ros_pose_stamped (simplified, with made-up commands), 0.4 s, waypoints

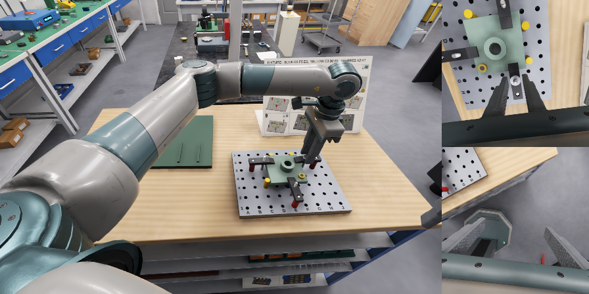R 453 -262 223, 0 0 -100, 0 -100 0, 128. L 648 28 85, 1 0 -100, 83 56 0, 30. Base. Head 31 45. Camera 126 40 569, 60 36 -71, 51 -86 0
right_pose: {position: {x: 0.4532, y: -0.2618, z: 0.2233}, orientation: {x: -1.000, y: 0.000, z: 0.001, w: 0.001}}
right_gripper: {position: 0.1280}
left_pose: {position: {x: 0.6482, y: 0.0284, z: 0.0850}, orientation: {x: 0.470, y: 0.882, z: 0.001, w: 0.002}}
left_gripper: {position: 0.0302}
base: {forward: 0.0000, left: 0.0000, turn_left: 0.000}
head: {pan: 0.540, tilt: 0.784}

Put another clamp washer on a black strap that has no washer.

right_pose: {position: {x: 0.4532, y: -0.2616, z: 0.2233}, orientation: {x: -1.000, y: 0.000, z: 0.001, w: 0.000}}
left_pose: {position: {x: 0.6477, y: 0.0293, z: 0.0984}, orientation: {x: 0.470, y: 0.882, z: 0.002, w: 0.002}}
left_gripper: {position: 0.0367}
base: {forward: 0.0001, left: -0.0001, turn_left: 0.000}
